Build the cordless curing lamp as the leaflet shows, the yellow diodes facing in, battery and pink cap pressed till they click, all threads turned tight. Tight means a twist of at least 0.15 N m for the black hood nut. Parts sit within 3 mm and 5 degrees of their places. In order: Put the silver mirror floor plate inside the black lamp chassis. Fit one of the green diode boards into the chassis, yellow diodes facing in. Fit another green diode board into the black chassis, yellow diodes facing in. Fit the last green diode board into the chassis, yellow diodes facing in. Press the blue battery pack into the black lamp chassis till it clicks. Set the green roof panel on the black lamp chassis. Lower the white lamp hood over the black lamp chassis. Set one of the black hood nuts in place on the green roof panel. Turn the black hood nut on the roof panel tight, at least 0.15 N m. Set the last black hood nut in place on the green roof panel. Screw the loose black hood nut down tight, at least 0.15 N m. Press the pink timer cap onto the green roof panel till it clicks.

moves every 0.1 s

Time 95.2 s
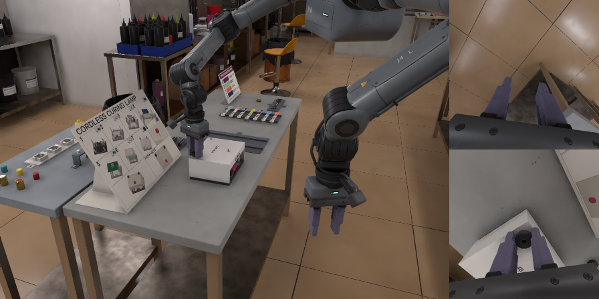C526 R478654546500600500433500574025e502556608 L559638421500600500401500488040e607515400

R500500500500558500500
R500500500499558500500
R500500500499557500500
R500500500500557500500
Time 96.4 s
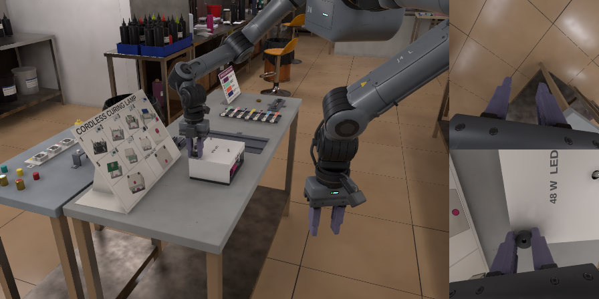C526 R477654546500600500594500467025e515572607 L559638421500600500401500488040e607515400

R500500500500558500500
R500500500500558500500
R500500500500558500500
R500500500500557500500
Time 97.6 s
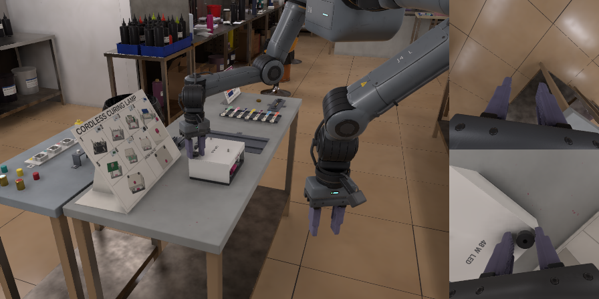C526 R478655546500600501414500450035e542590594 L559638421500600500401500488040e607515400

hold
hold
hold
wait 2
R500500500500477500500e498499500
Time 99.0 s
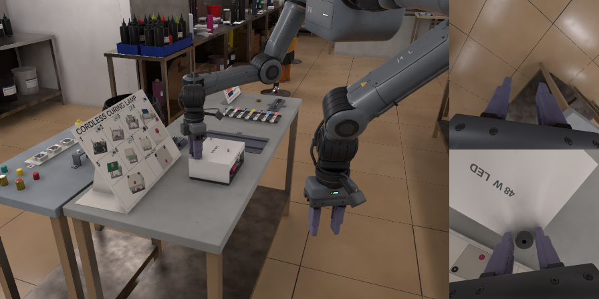C526 R478654546500600500553500415035e541589594 L559638421500600500401500488040e607515400

R500500500500445500500e497499501
R500500500500445500500
R499500500500445500500
R499499500500445500500
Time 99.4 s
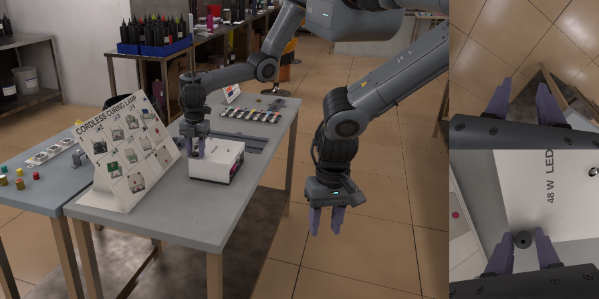C526 R478654546500600500599500483035e536587596 L559638421500600500401500488040e607515400

R500499500500445500500
R501500500500446500500
R500500501500446500500
R500500500500446499500
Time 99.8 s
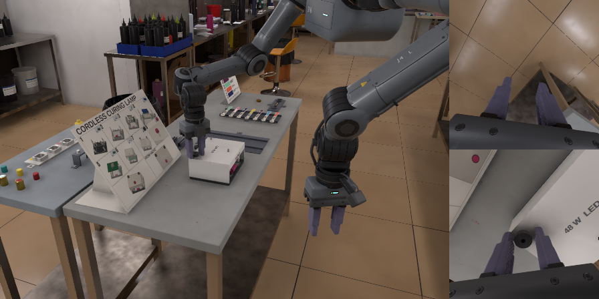C526 R478654546500600500584500554035e527582602 L558638421500600500401500488040e607515400

R500500500500445499500e487490507
R500500500500445500500
R500500500500445500500
R499499500500445500500
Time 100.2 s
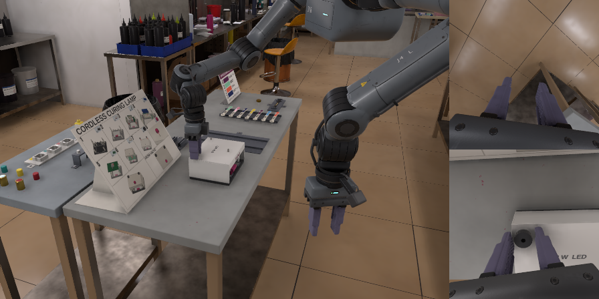C526 R478654546500600500506500600035e521577605 L559638421500600500401500488040e607515400

R499499500500446500500
R501500500499446500500e491492505
R500500500499445499500
R500500500500445500500
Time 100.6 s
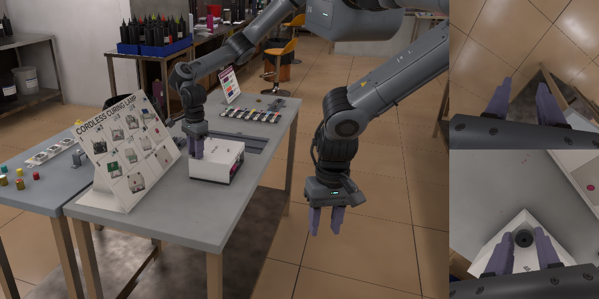C526 R478654546500600500430500571035e516573607 L559638421500600500401500488040e607515400

R499499499500445500500
R500500500500445500500e491491502
R500500500500445500500e488487503
R501500499500445500500e478472503
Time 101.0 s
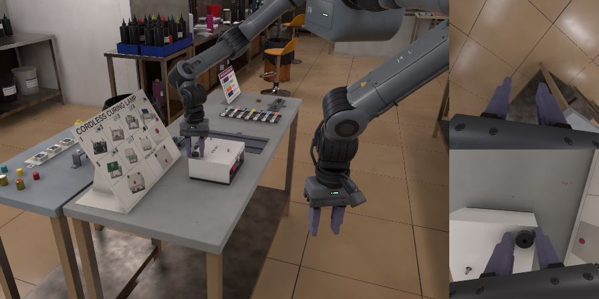C526 R478654546500600500400500495035e511568608 L559638421500600500401500488040e607515400

R499499499500445500483e470459499
R499499500500446500500e473458495
R500500502500450499500e479462492
R501500502500468499500
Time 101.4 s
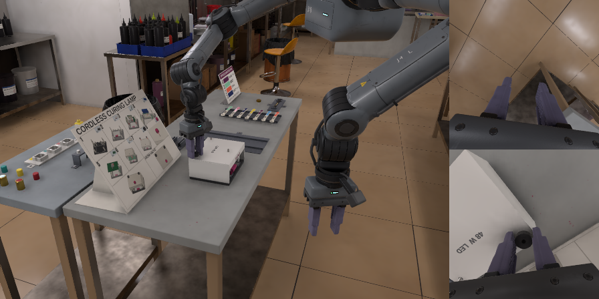C526 R478654546500600500435500424025e499550607 L558638421500600500401500488040e607515400

hold
hold
R500500501500500500492
hold
hold
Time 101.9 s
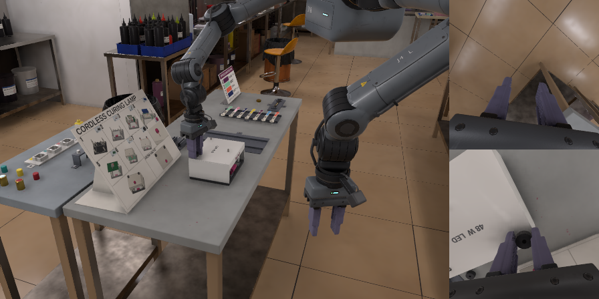C526 R478654546500600500443500418025e499549606 L559638421500600500401500488040e607515400

R500500501500525500500
R500500501500550500500
R500500501500557500500
R500500501500557500500
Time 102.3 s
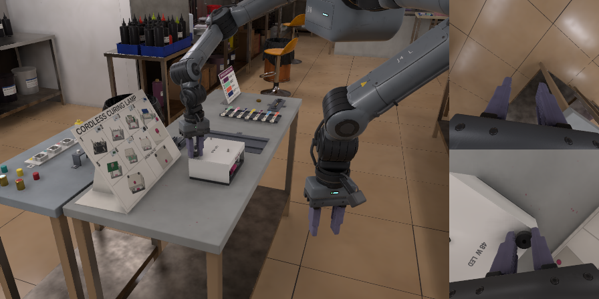C526 R477654546500600500407500463025e501553608 L558638421500600500401500488040e607515400

R501500501500558500500
R501500501500559500500
R501500501500559500500
R502500501500558500500
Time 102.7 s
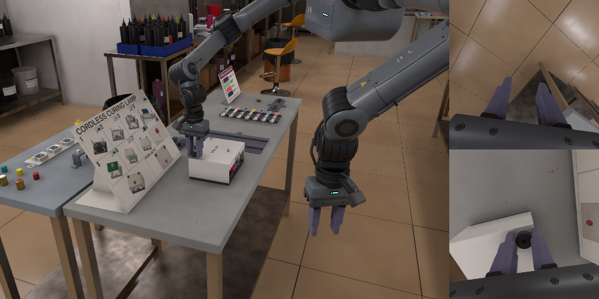C526 R477654546500600500412500548025e505559609 L558638421500600500401500488040e607515400

R502500501500558499500
R502500501500558499500
R502500500500558499500
R502500500500558499500
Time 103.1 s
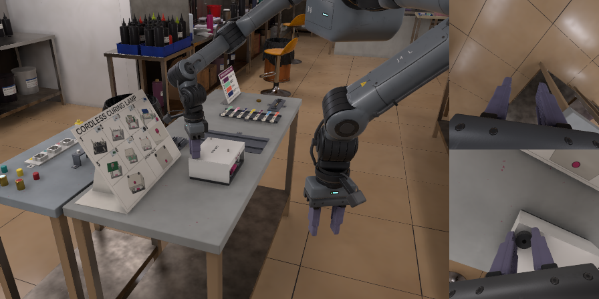C526 R477654546500600500482500598025e509565609 L558638421500600500401500488040e607515400

R502500500500558499500
R502500500500558499500
R502500499500558500500
R502500499500558500500
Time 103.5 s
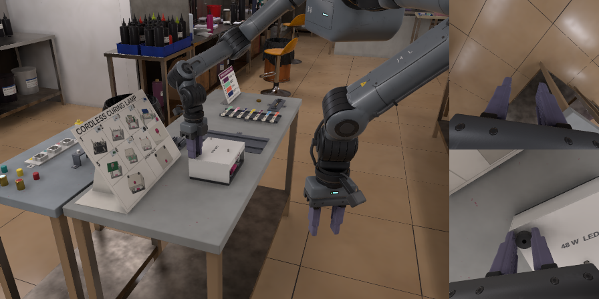C526 R477654546500600500564500577025e513570608 L558638421500600500401500488040e607515400

R502500499499558500500
R502500499499558500500
R501500499499558500500
R501500499499558500500
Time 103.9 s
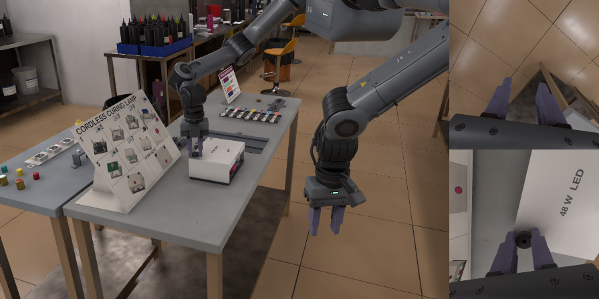C526 R477654546500600500600500499025e518575606 L558638421500600500401500488040e607515400

R501500499500558500500
R500500499500558500500
R500500499500558500500
R500500499500558500500e517513490
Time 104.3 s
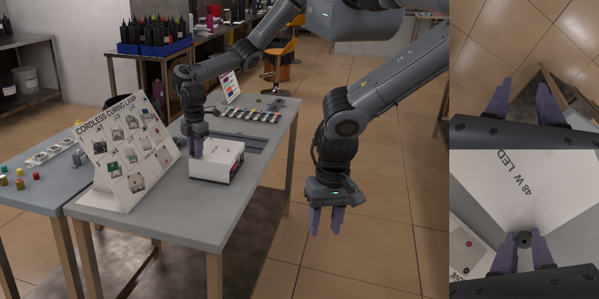C526 R478654546500600500563500422025e523579603 L559638421500600500401500488040e607515400

R500500499500558500500
R500500499499557500500
R499500498499557501500e529517484
R499500498499558501500e542521480
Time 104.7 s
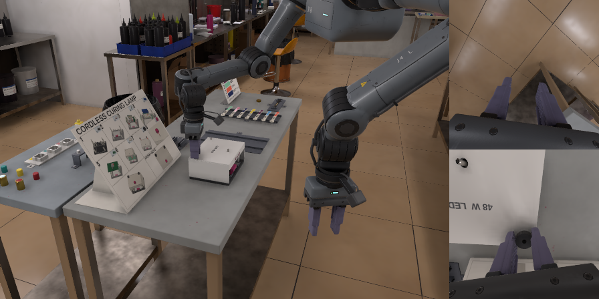C526 R477654546500600500480500402025e533586597 L558638421500600500401500488040e607515400

R500500499499558500500
R501500500499554500510
R501500501500539500500
R501500501500521500500
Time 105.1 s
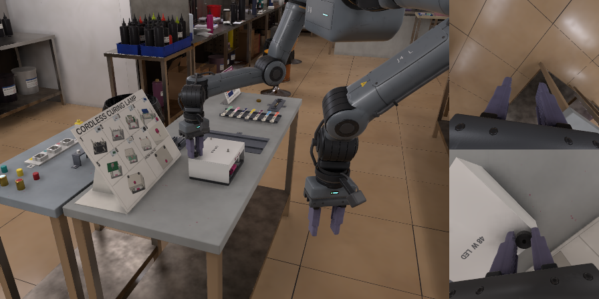C526 R477654546500600501418500443025e545591593 L558638420500600500401500488040e607515400

R501500501499509500500
R500500499
R500500499500500500500
hold
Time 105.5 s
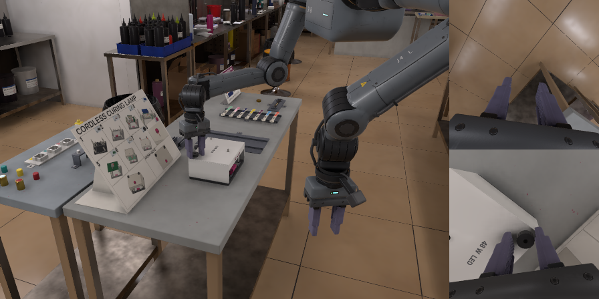C526 R478654546500600500413500450035e546591593 L558638421500600500401500488040e607515400

hold
hold
R499500500500477500500
R499500500500453500500
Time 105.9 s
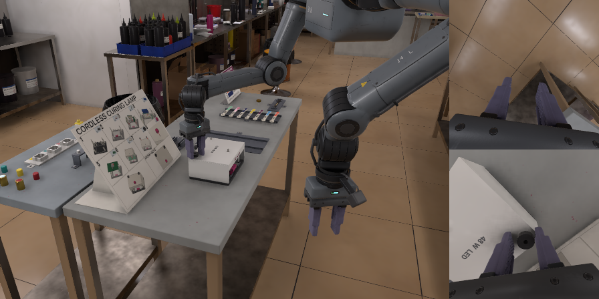C526 R478655546500600500428500431035e545591593 L559638421500600500401500488040e607515400

R499500500500445500500
R500500500500445500500e492497501
R500500500500446500500e500500499
R501500499500446499500e501501499
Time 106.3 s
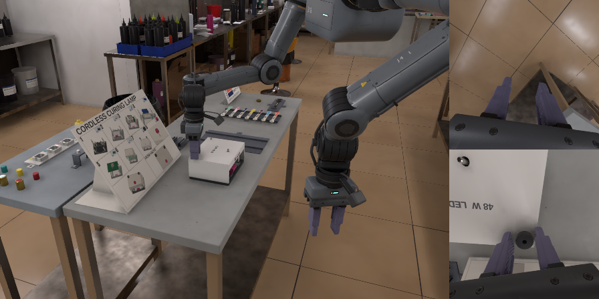C526 R478655546500600500504500400035e541590594 L559638421500600500401500488040e607516400

R500500500500445500500e501500499
R500500500500445500500e501500500
R501500500500445500500e500500500
R500500500500445500500e498499500
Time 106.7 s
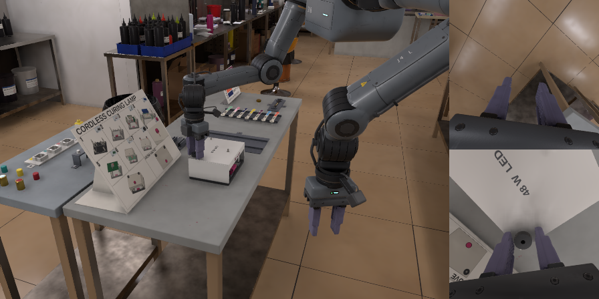C526 R478654546500600500577500436035e541589594 L559638421500600500401500488040e607515400

R499500500500445500500e498499500
R500500500500445500500e496498501
R500499499500445500500
R499499500500445500500
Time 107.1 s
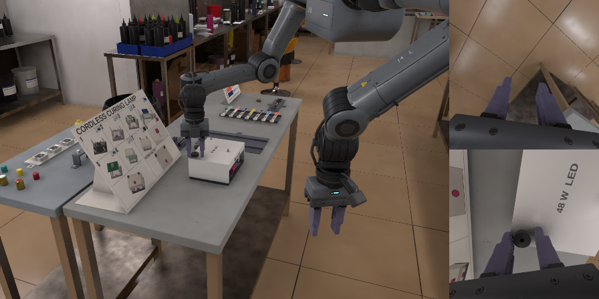C526 R478654545500600500600500504035e538588595 L559638421500600500401500488040e607515400

R499500501500445500500
R501500501500446500500
R501500500500446500500
R500500500500445500500
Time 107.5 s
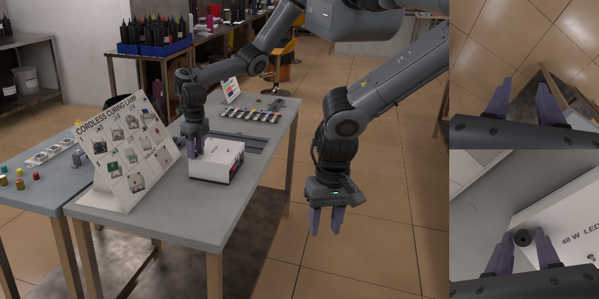C526 R478654546500600500555500583035e528583600 L559638421500600500401500488040e607515400

R499500500500445500500e486490508
R500500500500446499500
R501500499500446499500
R499499500500445500500
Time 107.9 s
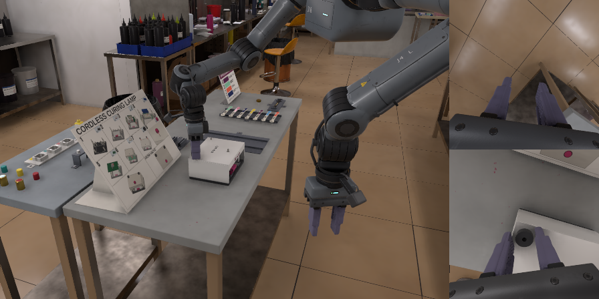C526 R478654546500600500475500597035e522578604 L558638421500600500401500488040e607515400

R499499500499445500500
R500500500500445500500e491492506
R501500500500445500500
R500500499500445500500
